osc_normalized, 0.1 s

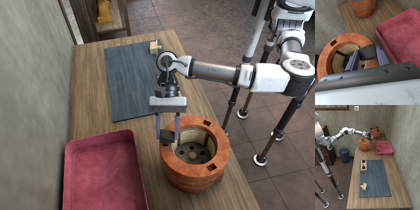R 886 -25 231, 55 50 -67, 67 -74 0, 44. Base. Camera 1158 250 834, -43 -49 -76, -71 70 -5

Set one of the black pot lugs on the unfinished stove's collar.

[0.000, 0.000, -0.037, 0.000, 0.000, 0.000, 0.38, 0.000, 0.000, 0.000]
